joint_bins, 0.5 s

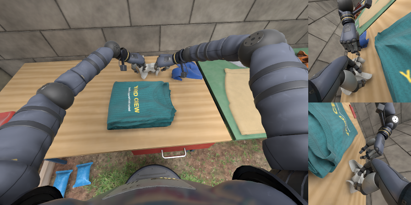R joints 97 17 -144 55 32 33 43, 721 -94 876, 48 17 -86, 3 98 21, 12, tips 15 28 124, 15 65 125, 6 43 74, -10 40 66, -21 39 59. L joints 71 14 -67 49 90 -53 -56, 712 29 883, 23 -4 -97, -26 96 -11, 11, tips 15 -29 124, 15 -65 126, 6 -44 74, -10 -40 66, -22 -39 60. Torso joints 671. Base. Head -5 55. Camera 122 -6 1372, 57 -5 -82, -9 -100 0

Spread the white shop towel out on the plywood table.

114 123 138 108 113 133 137 33 128 128 128 128 128 128 128 128 128 128 128 128 128 128 128 125 121 129 114 129 131 118 30 128 128 128 128 128 128 128 128 128 128 128 128 128 128 128 127 128 128 128 128 128
